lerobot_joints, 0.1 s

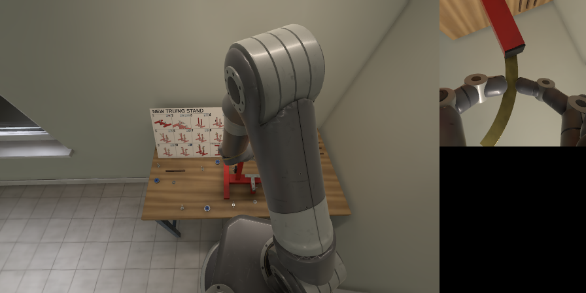R joints -44 30 -9 138 -94 67 88, 463 -6 310, 44 -74 -51, 87 21 44, 9, tips 0 -19 158, 30 107 170, 0 13 160, -30 107 170. Torso joints 974. Base. Camera 9 172 981, 54 12 -83, 22 -98 0
{"j1.pos": -44.2, "j2.pos": 30.0, "j3.pos": -9.3, "j4.pos": 138.3, "j5.pos": -94.2, "j6.pos": 66.9, "j7.pos": 87.6, "grip.pos": 6, "thumb_x.pos": 0.0, "thumb_y.pos": -19.2, "thumb_z.pos": 158.2, "index_x.pos": 30.3, "index_y.pos": 107.1, "index_z.pos": 170.1, "middle_x.pos": 0.0, "middle_y.pos": 13.4, "middle_z.pos": 160.2, "ring_x.pos": -30.3, "ring_y.pos": 106.9, "ring_z.pos": 170.3, "t1.pos": 974.5, "forward.pos": 0.0, "left.pos": 0.0, "turn_left.pos": 0.0}

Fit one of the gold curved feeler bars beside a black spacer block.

{"j1.pos": -43.8, "j2.pos": 29.9, "j3.pos": -9.7, "j4.pos": 138.5, "j5.pos": -94.6, "j6.pos": 66.4, "j7.pos": 87.6, "grip.pos": 0, "thumb_x.pos": 0.0, "thumb_y.pos": -14.6, "thumb_z.pos": 156.0, "index_x.pos": 30.3, "index_y.pos": 99.1, "index_z.pos": 175.1, "middle_x.pos": 0.0, "middle_y.pos": 4.4, "middle_z.pos": 155.3, "ring_x.pos": -30.3, "ring_y.pos": 98.9, "ring_z.pos": 174.3, "t1.pos": 974.4, "forward.pos": 0.1, "left.pos": 0.0, "turn_left.pos": 0.0}
